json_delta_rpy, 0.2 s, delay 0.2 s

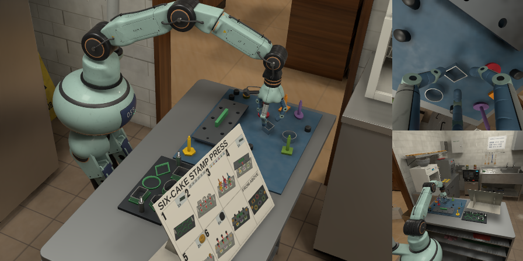R 649 -17 61, 0 -1 -100, 15 99 -1, 54, tips 0 -35 147, 30 18 147, -30 17 147. Base. Camera 859 -1611 1211, -23 76 -61, 95 30 2

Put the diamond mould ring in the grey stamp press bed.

{"arm": {"position": {"x": 0.0, "y": -0.9, "z": -5.0}}}
